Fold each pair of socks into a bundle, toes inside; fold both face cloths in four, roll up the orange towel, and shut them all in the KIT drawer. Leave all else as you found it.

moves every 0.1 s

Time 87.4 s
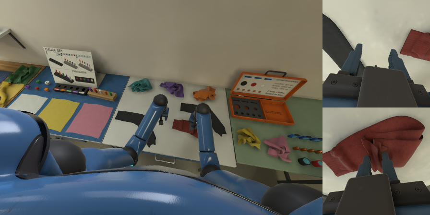C558 R556699335500600500591500457026e555650255 L500691346501600507599500483052e460649274 E510558

R506477497501500500500 L523504497497500501500
R512479496503500499507 L526505497497501500496
R521483494503499499500 L527505496498502500500
R528486492504500499503 L527506496498502500497
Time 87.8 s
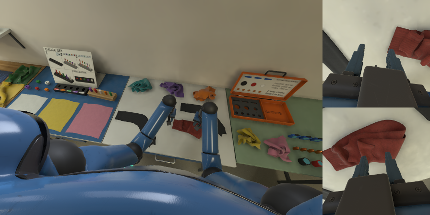C558 R563690333501600505591501458040e556650253 L511693345500600503598500481045e465647278 E510558

R531490492504500499500 L525507497497502500500
R532493493503500499503 L523506497
R531497494 L520506497499501500500
R530500494500500500503 L517506498500501500496
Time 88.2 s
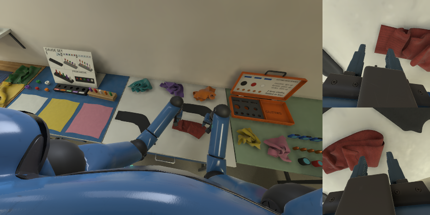C558 R576688330501600509591503458046e557651250 L521696344500600500598500479041e470645282 E510558

R529500495 L516506498
R529499495500500499503 L514506498
R529500494 L512506498500501500500
R526500495 L510505499
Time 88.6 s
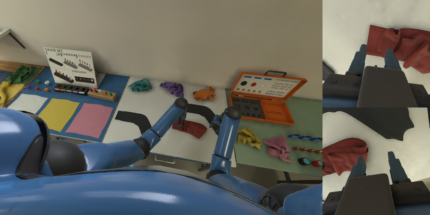C558 R588688328501600509591502458049e560651250 L526699343499600500598501478041e474643283 E510558

R518499497 L506504499
R511499498 L503502499
R505500499500500500500
L500500500
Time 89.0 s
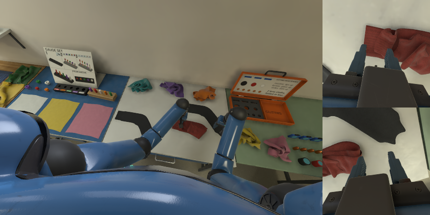C558 R594688327501600509591503458049e561651251 L528700343500600500598500478041e475643283 E510558

hold
hold
L500503500499500499500
L501507501499500497500
L502510501499500496500
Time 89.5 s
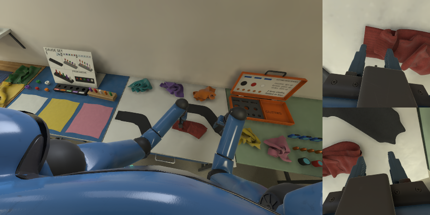C558 R594688327501600509591502458049e561651251 L529702343502600499598498478041e474643284 E510558

L501511500499500496500
L501512500500500497500
L500513500500500498500
L500510500
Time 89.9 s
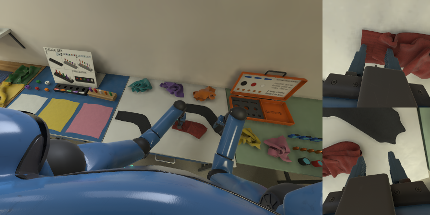C558 R594688327501600509591502458049e561651251 L529707343506600499597494478041e474643283 E510558

L500507500
L500504500
L500502500
hold
hold
